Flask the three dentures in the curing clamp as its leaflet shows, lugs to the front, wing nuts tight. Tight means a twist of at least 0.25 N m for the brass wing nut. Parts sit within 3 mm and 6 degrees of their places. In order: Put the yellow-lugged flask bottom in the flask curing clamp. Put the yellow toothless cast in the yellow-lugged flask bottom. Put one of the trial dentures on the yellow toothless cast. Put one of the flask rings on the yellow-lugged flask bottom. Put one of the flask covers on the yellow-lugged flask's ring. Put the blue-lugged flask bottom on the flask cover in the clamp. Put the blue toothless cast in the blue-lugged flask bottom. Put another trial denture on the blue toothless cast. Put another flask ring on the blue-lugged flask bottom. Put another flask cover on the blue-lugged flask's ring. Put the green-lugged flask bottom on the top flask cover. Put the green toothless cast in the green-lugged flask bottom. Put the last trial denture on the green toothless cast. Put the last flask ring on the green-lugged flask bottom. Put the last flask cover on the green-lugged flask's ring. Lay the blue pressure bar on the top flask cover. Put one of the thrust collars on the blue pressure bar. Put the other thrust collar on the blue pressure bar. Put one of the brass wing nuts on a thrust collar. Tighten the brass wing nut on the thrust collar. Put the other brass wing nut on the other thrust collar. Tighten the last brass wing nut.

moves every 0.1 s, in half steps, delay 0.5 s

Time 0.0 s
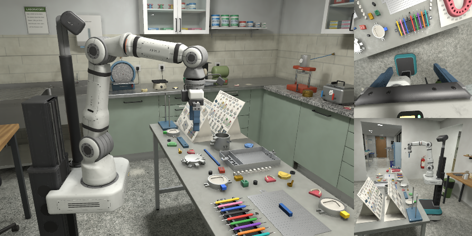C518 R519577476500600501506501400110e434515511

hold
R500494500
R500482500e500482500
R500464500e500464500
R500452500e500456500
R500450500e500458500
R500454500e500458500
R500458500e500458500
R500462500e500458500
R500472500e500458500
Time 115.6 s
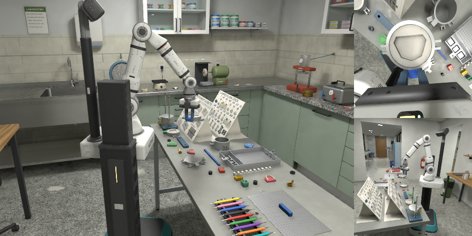C518 R521623633500600499590499457022e457498623

R492490527504504500500
R501496503
hold
hold
hold
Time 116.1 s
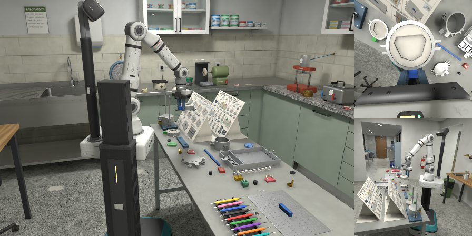C518 R510615664500600498579499438022e450497627

hold
R502496501
hold
hold
R500498500
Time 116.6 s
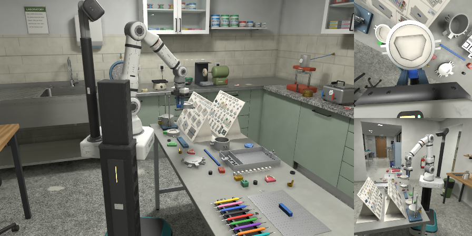C518 R509614668500600500578500437022e449497628

hold
R490492528501506498500
R473482578503514499500
R462474614503520499500
R459474623503524499500
R457476623503524499500
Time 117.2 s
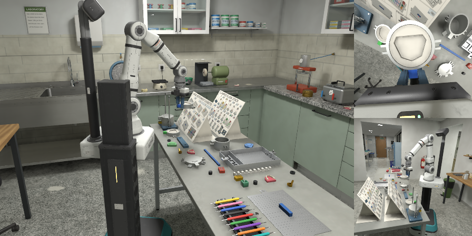C518 R509614668500600500578500437022e449497628

R457478623502524501500
R458480625504524501500
R458482625504524500500
R457482621503522499500
R459484615503522499500
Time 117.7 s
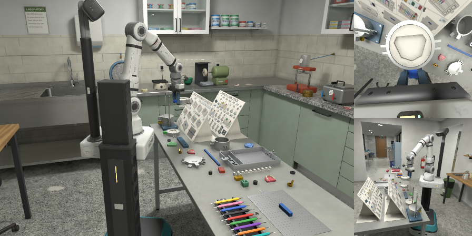C518 R502610688501600499568499427022e450497633

R462488614503522499500
R462492614503522499500
R461494611503520499500
R463496606503520499500
R471498585503516499500
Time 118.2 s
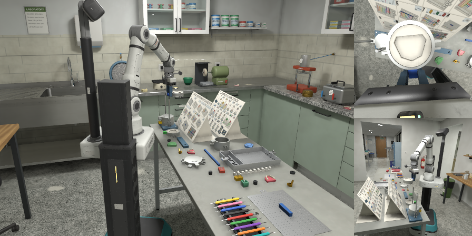C518 R490605720500600499551499414022e452501649

R482500555502510501500
R491500529502506501500
R497498514
R498498506
hold
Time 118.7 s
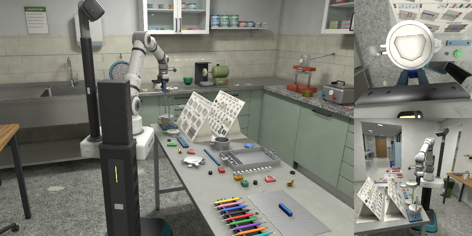C518 R479604750500600499533499406022e452510669

hold
hold
hold
hold
hold
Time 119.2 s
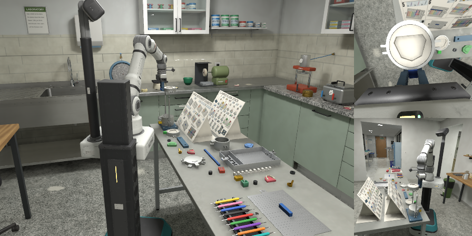C518 R476605759499600500528500404022e452514675

hold
hold
hold
R499496497
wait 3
R488504493
R477510487
R475512487
R483512489500502496500
R492514493
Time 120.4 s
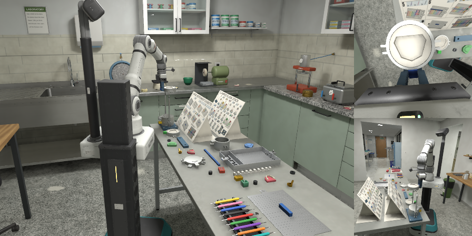C518 R476604759499600500528500404022e452514675

R497514497501500498500
R499514497
R500510500
R500504500
hold
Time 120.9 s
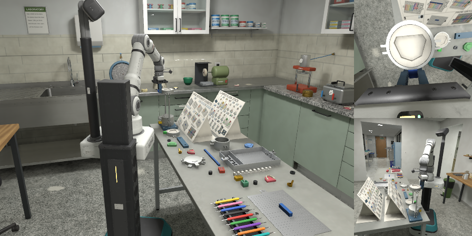C518 R471608756501600500527500404022e450513674

hold
hold
hold
R500524500
R500554500
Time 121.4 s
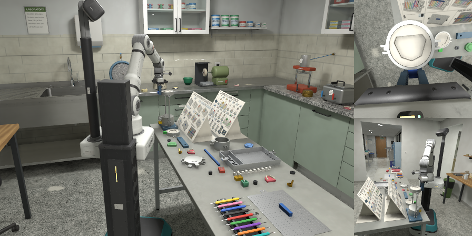C518 R471611756501600500528500404022e450513675

R500576500
R500582500
R501586498
R501586498
R500584500
R500582500
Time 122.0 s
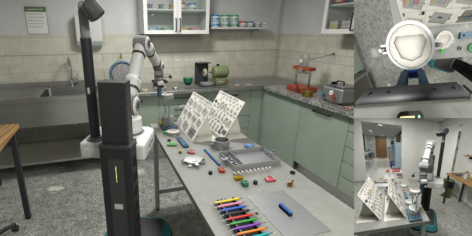C518 R471619756501600500528500404022e450515677

R501568498
R501548498
R501528498
R500516500
R500506500
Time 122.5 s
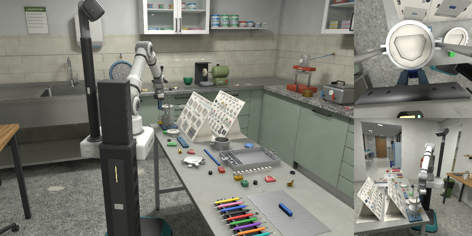C518 R471643756500600500528500404022e453524687

hold
hold
hold
R500500500499500502514
hold
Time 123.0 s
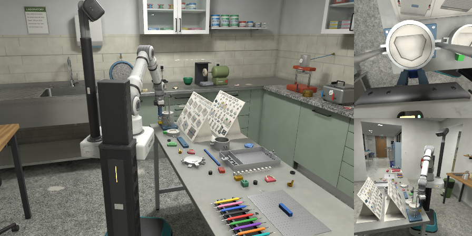C518 R471654756501600500527500404022e454530692

hold
hold
hold
hold
R500496500
R500476500
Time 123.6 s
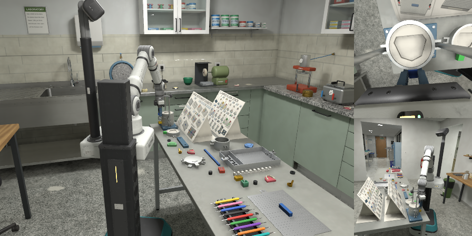C518 R471654756500600500527500404026e455530693

R500456496501498498500
R501454479501492498500
R503464458497484497537
R508470433496476494500
R514472411496470494500
R524472394494464493500
